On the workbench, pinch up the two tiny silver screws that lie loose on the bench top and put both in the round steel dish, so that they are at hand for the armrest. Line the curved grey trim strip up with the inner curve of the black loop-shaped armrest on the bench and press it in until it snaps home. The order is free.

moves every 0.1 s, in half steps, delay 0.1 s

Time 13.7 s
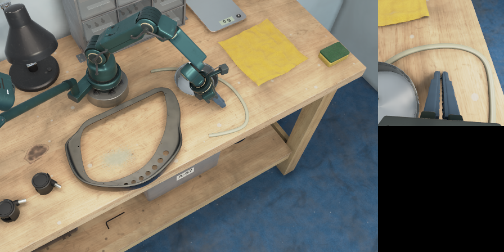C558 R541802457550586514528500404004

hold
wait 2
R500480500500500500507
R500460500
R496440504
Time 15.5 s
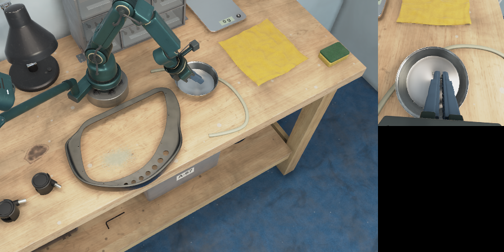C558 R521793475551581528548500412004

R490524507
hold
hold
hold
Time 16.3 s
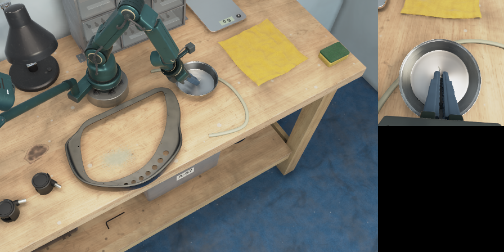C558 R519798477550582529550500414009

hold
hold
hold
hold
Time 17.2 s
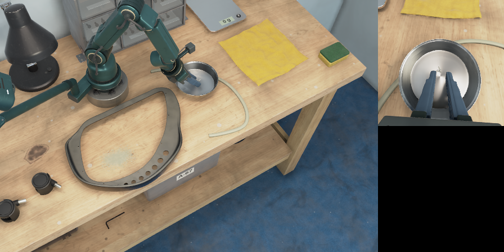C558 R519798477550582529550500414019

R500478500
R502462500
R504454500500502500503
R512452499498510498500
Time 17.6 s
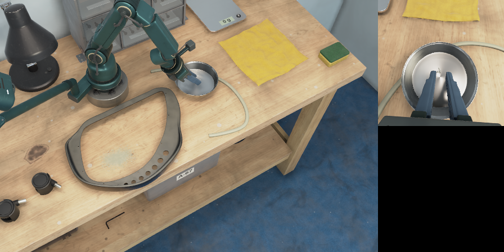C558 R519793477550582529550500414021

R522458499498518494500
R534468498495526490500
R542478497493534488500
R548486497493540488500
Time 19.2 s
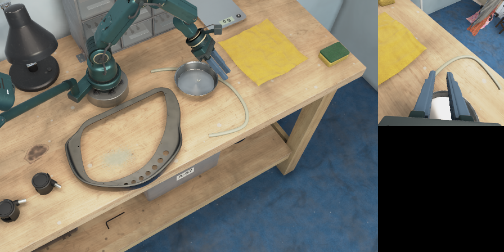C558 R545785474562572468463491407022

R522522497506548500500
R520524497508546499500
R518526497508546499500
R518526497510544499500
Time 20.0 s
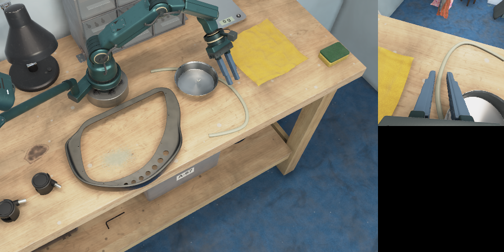C558 R550792474543575450425498433022

hold
hold
hold
hold
R500512502
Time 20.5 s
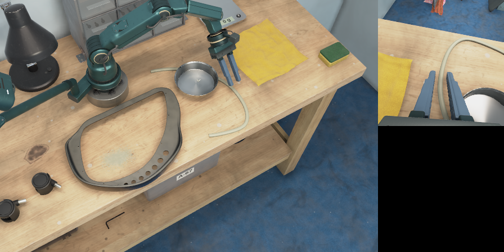C558 R551794473540577450421500438022

R498524502500498500500
R498534502
R498538502500498500500
R500534500
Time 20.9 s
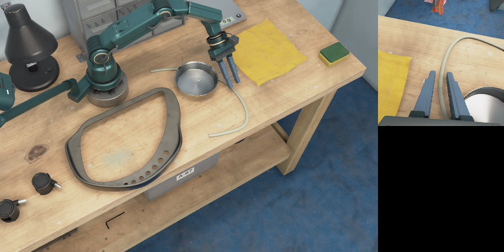C558 R551797474540577450422500438022

R500526500500498500500
R500518500
hold
hold
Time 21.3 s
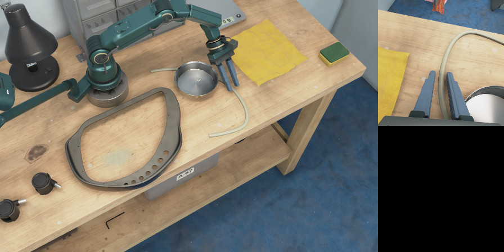C558 R551801474540577450422500437022

hold
R500500500500500500478
hold
hold
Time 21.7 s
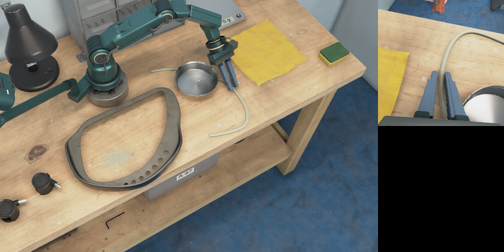C558 R551801474540577450422500437011

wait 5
R502500506
R505498514
R508494526
R510486531
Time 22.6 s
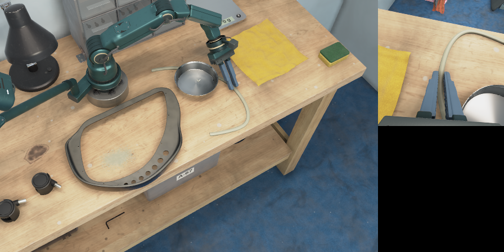C558 R551801475540577450422500437011

R510472531
R510456527
R507440516500502500500
R504428498500506500500
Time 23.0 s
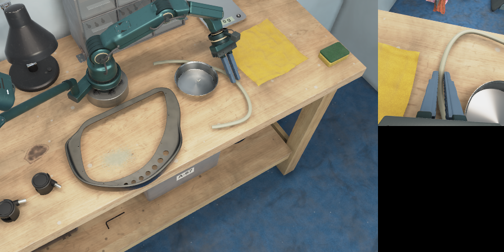C558 R553795480540577450422500437011

R498428466500516500500
R490438435500524500500
R482454401500534500500
R472470378498542500500
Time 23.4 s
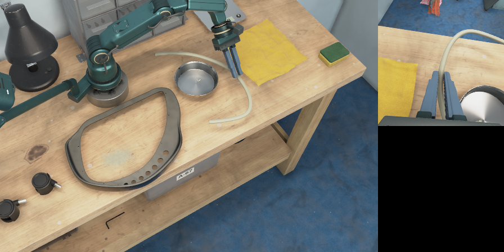C558 R553786474536577447417500444011

R463482364498548502500
R455488361498552502500
R447492361498552502500
R441494365498552502500
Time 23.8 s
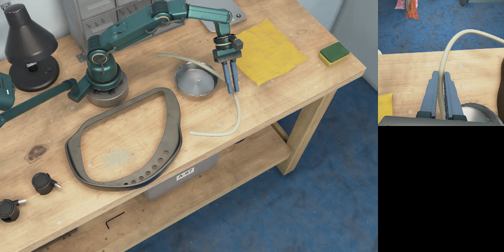C558 R547783453521577440405500467011

R434496370498552502500
R426498374498552502500
R418498379498552504500
R410498383500550504500
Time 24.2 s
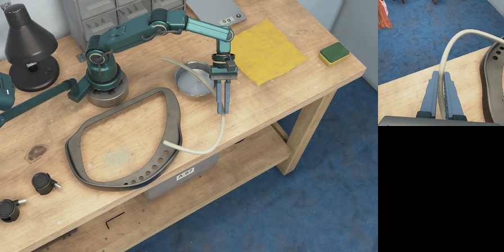C558 R536782432502577436400499495011

R405500390500550504500
R399500396500550504500
R394500404500552506500
R388500411500552506500
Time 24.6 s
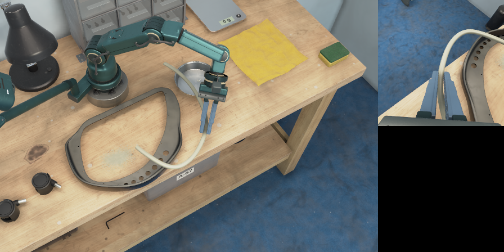C558 R521782414483577439403497523011

R385502419502552506500
R379502425502550506500
R376504434502550506500
R374504442502550506500
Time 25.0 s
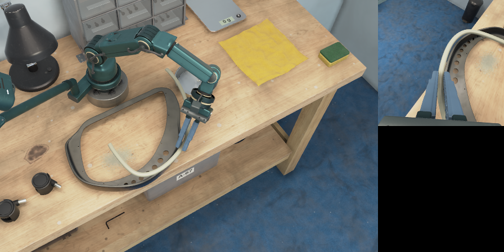C558 R502783401464577447413493549011

R375506452504550506500
R379508460504546506500
R396518470504540504500
R417528479504532504500
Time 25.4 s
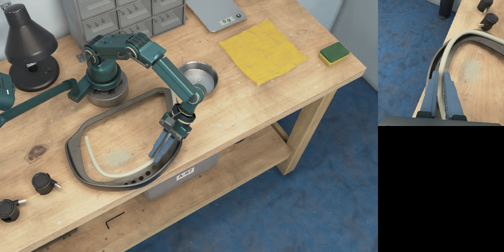C558 R481784393449577462432490572011

R445542487
R470550494502512502500
R486550499
R496544500500502500500
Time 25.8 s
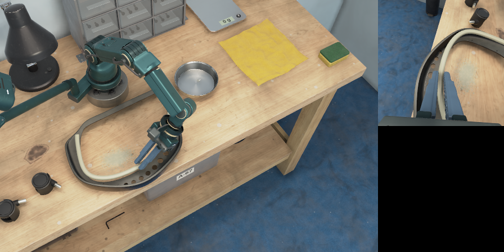C558 R474790392445577468438488578011

R498530500
hold
hold
hold
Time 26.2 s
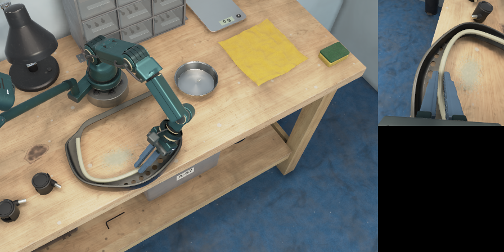C558 R473795392444577468439488578011

hold
R500502498
R500506496
R500508496
R500510498
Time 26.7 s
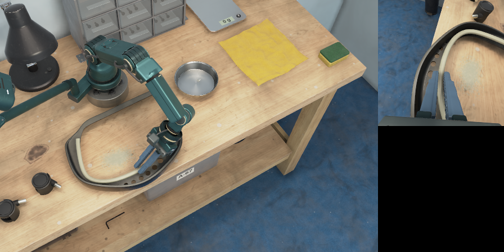C558 R473796391444577469439488578011

R498508498
R498508498
hold
R502504500
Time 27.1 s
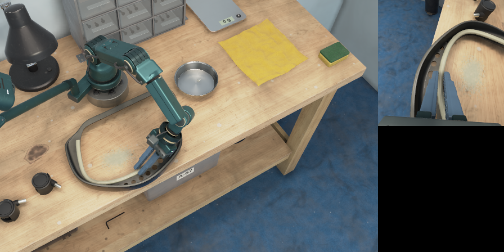C558 R473797391445577468439488578011

R504502502
R504502504
R500500504
R496500504
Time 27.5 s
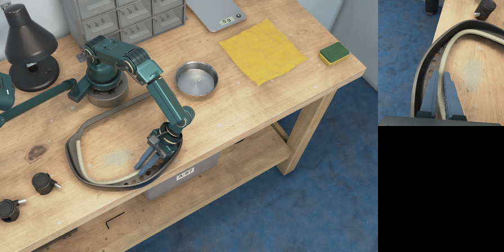C558 R473797391445577468439488578011

R496500500
R498502498
hold
hold
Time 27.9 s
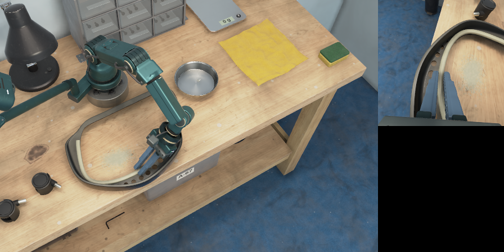C558 R473798391445577469439488578011

hold
R500500500500498500510
R500500500500498500509
hold
hold
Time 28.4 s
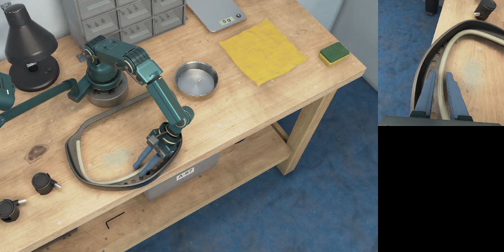C558 R473798391445577468438488578020

hold
hold
R498486500500502500500
R494474500498504502500
R480462503496510506500
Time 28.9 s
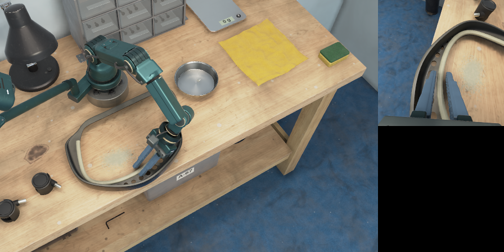C558 R473797391445577468438488578020

R465458510497514512500
R443462518493522520500
R425468525492528527500
R414472529490532531500
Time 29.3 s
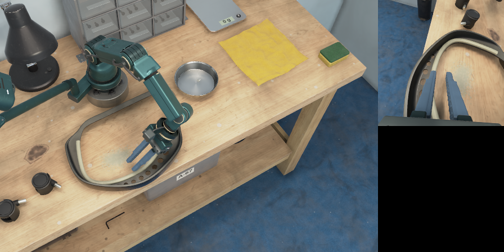C558 R467791393437572471446486583020

R410474532490534533481
R408474532488534535500
R410476534488534537500
R412476534488532539500
